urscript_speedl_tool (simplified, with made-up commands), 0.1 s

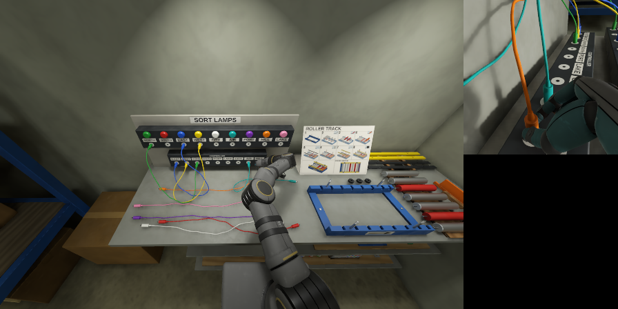R 164 652 650, 1 73 69, -100 0 2, 2, tips 15 29 104, 14 49 104, 5 38 52. Base. Head 0 42. Camera 741, 0 66 75, 100 0 0

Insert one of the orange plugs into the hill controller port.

speedl(in_tool([0.008, 0.003, -0.009, 0.00, 0.00, 0.00]), a=5)
rq_move(255)
set_thumb([-0.015, -0.132, 0.085])
set_index([-0.037, 0.134, 0.110])
set_middle([0.000, 0.000, 0.000])
set_base([0.000, 0.000, 0.00])
set_head([0.00, 0.00])
